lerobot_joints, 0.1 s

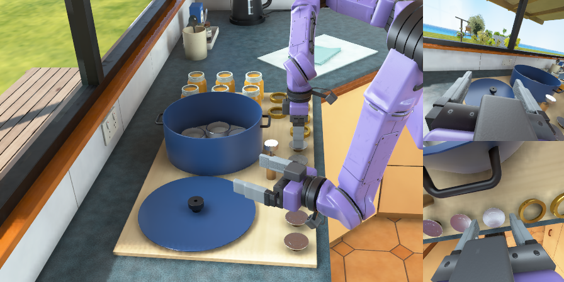R joints 105 41 61 126 -69 -80 111, 368 -113 57, 0 0 -100, -9 -100 0, 69. L joints 147 30 -23 131 -95 93 -26, 495 289 210, 86 -50 0, -50 -86 0, 94. Torso joints 830. Base. Camera 481 1163 817, 9 -85 -51, -100 -7 -6
{"right_j1.pos": 104.8, "right_j2.pos": 41.0, "right_j3.pos": 60.9, "right_j4.pos": 126.4, "right_j5.pos": -69.2, "right_j6.pos": -80.5, "right_j7.pos": 110.8, "right_grip.pos": 73, "left_j1.pos": 146.7, "left_j2.pos": 30.3, "left_j3.pos": -22.5, "left_j4.pos": 130.8, "left_j5.pos": -94.6, "left_j6.pos": 93.0, "left_j7.pos": -26.0, "left_grip.pos": 100, "t1.pos": 830.2, "forward.pos": 0.0, "left.pos": 0.0, "turn_left.pos": 0.0}

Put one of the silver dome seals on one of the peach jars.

{"right_j1.pos": 102.8, "right_j2.pos": 40.4, "right_j3.pos": 59.5, "right_j4.pos": 125.5, "right_j5.pos": -72.6, "right_j6.pos": -78.5, "right_j7.pos": 110.7, "right_grip.pos": 73, "left_j1.pos": 146.8, "left_j2.pos": 30.3, "left_j3.pos": -22.5, "left_j4.pos": 130.8, "left_j5.pos": -94.6, "left_j6.pos": 93.0, "left_j7.pos": -26.0, "left_grip.pos": 100, "t1.pos": 830.3, "forward.pos": 0.0, "left.pos": 0.0, "turn_left.pos": 0.0}
